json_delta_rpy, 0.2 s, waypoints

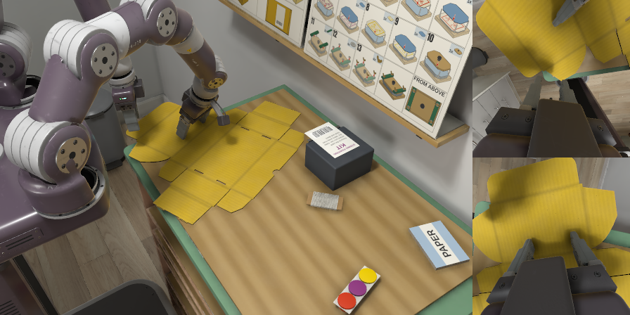R 429 101 28, -16 40 -90, 93 38 0, 75. L 281 124 98, 3 4 -100, -39 -92 -5, 38. Base. Camera 43 -857 814, 35 66 -67, 85 -52 -6

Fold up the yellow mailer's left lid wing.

{"right": {"position": {"x": -1.0, "y": 0.4, "z": -4.7}, "rotation": {"roll": -0.1, "pitch": 0.0, "yaw": -0.1}}, "left": {"position": {"x": -8.1, "y": -10.0, "z": -2.7}, "rotation": {"roll": 0.4, "pitch": 0.3, "yaw": -9.5}, "grip": 0.44}, "base": {"forward": -0.2, "left": 0.2, "turn_left": 0.0}}
